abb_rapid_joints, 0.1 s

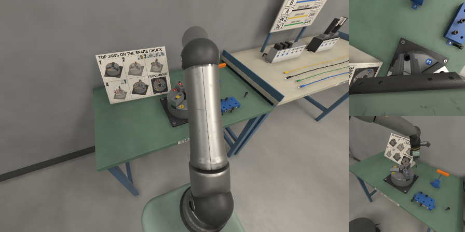R joints 12 41 -12 71 -3 57 43, 660 -248 986, 13 -23 -96, -88 -48 0, 14. Torso joints 480. Camera 4 123 1486, 60 -23 -77, -36 -93 0
MoveAbsJ [11.6,40.5,-11.6,71.1,-3.1,57.4,43.1], vmax, fine, tool0;
g_MoveTo 13.7;
Set_torso [479.5];

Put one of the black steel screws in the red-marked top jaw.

MoveAbsJ [6.4,38.3,-11.8,71.8,-4.0,60.0,46.9], vmax, fine, tool0;
g_MoveTo 0.0;
